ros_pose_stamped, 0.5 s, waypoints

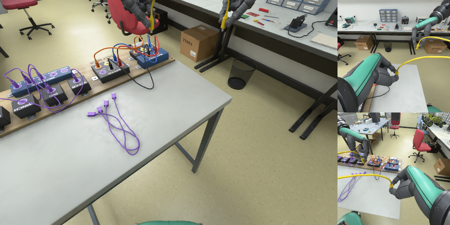R 591 -147 253, -28 48 -83, 87 49 -1, 0, tips 14 36 124, 16 58 126, 7 45 64, -10 43 56, -22 42 51. L 578 49 255, -29 -50 -82, -86 51 -1, 0, tips 14 -36 125, 16 -57 127, 7 -44 63, -10 -43 56, -22 -42 51. Base. Head 0 40. Camera 163 0 398, 64 0 -77, 0 -100 0
right_pose: {position: {x: 0.5910, y: -0.1473, z: 0.2525}, orientation: {x: -0.483, y: -0.827, z: -0.142, w: 0.251}}
right_gripper: {position: 0.0002}
right_thumb: {thumb_x: 0.0137, thumb_y: 0.0364, thumb_z: 0.1244}
right_index: {index_x: 0.0157, index_y: 0.0580, index_z: 0.1261}
right_middle: {middle_x: 0.0067, middle_y: 0.0453, middle_z: 0.0637}
right_ring: {ring_x: -0.0102, ring_y: 0.0432, ring_z: 0.0562}
right_little: {little_x: -0.0218, little_y: 0.0416, little_z: 0.0509}
left_pose: {position: {x: 0.5778, y: 0.0494, z: 0.2547}, orientation: {x: 0.469, y: -0.831, z: 0.152, w: 0.259}}
left_gripper: {position: 0.0000}
left_thumb: {thumb_x: 0.0145, thumb_y: -0.0364, thumb_z: 0.1248}
left_index: {index_x: 0.0164, index_y: -0.0572, index_z: 0.1269}
left_middle: {middle_x: 0.0066, middle_y: -0.0445, middle_z: 0.0630}
left_ring: {ring_x: -0.0098, ring_y: -0.0432, ring_z: 0.0562}
left_little: {little_x: -0.0218, little_y: -0.0417, little_z: 0.0511}
base: {forward: 0.0000, left: 0.0000, turn_left: 0.000}
head: {pan: 0.000, tilt: 0.697}

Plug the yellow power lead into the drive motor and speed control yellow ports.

right_pose: {position: {x: 0.5908, y: -0.1473, z: 0.2527}, orientation: {x: -0.483, y: -0.827, z: -0.142, w: 0.251}}
right_gripper: {position: 0.0000}
right_thumb: {thumb_x: 0.0147, thumb_y: 0.0454, thumb_z: 0.1224}
right_index: {index_x: 0.0171, index_y: 0.0477, index_z: 0.1230}
right_middle: {middle_x: 0.0066, middle_y: 0.0446, middle_z: 0.0632}
right_ring: {ring_x: -0.0105, ring_y: 0.0429, ring_z: 0.0558}
right_little: {little_x: -0.0214, little_y: 0.0415, little_z: 0.0512}
left_pose: {position: {x: 0.5785, y: 0.0502, z: 0.2544}, orientation: {x: 0.469, y: -0.831, z: 0.152, w: 0.259}}
left_thumb: {thumb_x: 0.0157, thumb_y: -0.0463, thumb_z: 0.1217}
left_index: {index_x: 0.0179, index_y: -0.0462, index_z: 0.1236}
left_middle: {middle_x: 0.0066, middle_y: -0.0444, middle_z: 0.0630}
left_ring: {ring_x: -0.0099, ring_y: -0.0429, ring_z: 0.0565}
left_little: {little_x: -0.0215, little_y: -0.0417, little_z: 0.0511}
base: {forward: 0.0023, left: -0.0020, turn_left: 0.010}
head: {pan: 0.003, tilt: 0.695}
